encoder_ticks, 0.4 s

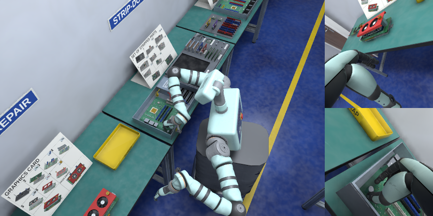R joints 118 27 -89 122 103 -115 167, 402 47 45, 0 0 -100, 99 -11 0, 12, tips 13 22 105, 13 57 106, 5 36 62. L joints -44 68 73 138 100 -96 78, 319 489 113, 0 0 -100, -87 -50 0, 81, tips 13 10 103, 18 -89 104, 3 -90 105. Torso joints 142. Base. Camera 143 913 1511, 19 -57 -80, -97 -23 -6
3393,2350,1036,3439,3223,742,3949,12,13,22,105,13,57,106,5,36,62,1552,2824,2873,3617,3189,954,2935,81,13,10,103,18,-89,104,3,-90,105,142,0,0,2048

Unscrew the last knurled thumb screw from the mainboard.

3371,2338,1016,3437,3189,748,3958,12,12,22,105,12,57,106,5,37,62,1552,2824,2874,3617,3189,953,2935,81,13,10,103,18,-89,104,3,-90,105,142,0,0,2048
